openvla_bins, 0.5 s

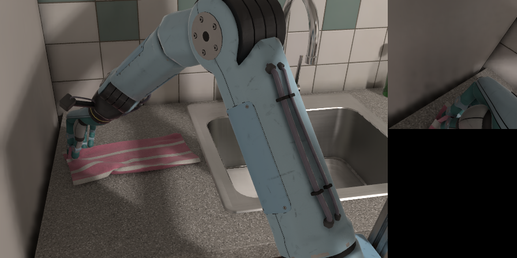R -288 52 994, -28 89 37, -63 -46 63, 0, tips 15 39 127, 21 50 125, 4 47 126, -13 47 122, -28 49 109. Camera 724, 0 -87 -49

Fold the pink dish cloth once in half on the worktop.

125 129 126 128 128 128 0 128 128 128 128 128 128 128 128 128 128 128 128 128 128 128
